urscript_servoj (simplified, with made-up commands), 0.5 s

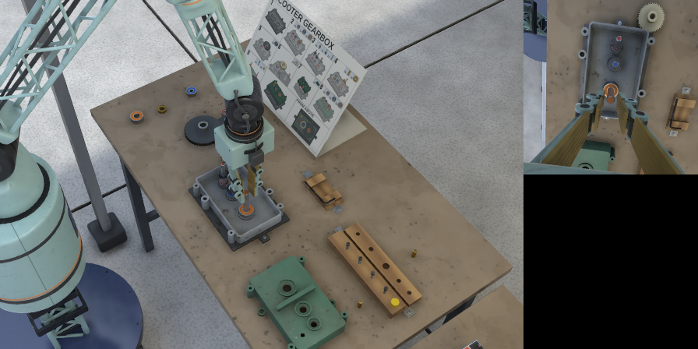R joints 27 34 130 -1 16 64, 541 -264 120, 0 0 -100, 100 0 0, 26. Torso joints 154. Camera 6 -1146 1547, 33 50 -80, 84 -55 0
servoj([0.4753, 0.5907, 2.2666, -0.0154, 0.2829, 1.1143])
rq_move(217)
set_torso([0.154])

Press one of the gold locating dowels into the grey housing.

servoj([0.5407, 0.5175, 2.1686, -0.0092, 0.4515, 1.0424])
rq_move(211)
